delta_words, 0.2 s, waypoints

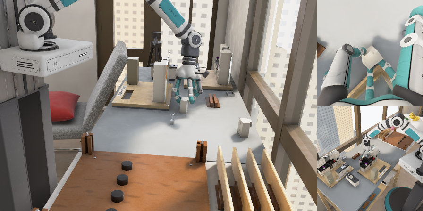R 130 477 1264, -6 96 -27, -97 0 22, 40, tips 0 -28 147, 111 -36 131, 16 23 147, -17 23 147, -112 -36 130. Base. Camera 518, 1 37 93, 100 -4 0

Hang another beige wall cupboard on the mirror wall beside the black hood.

R up 5 close 15t500507498i494502505m497495498r503495498l505502504 B500500500
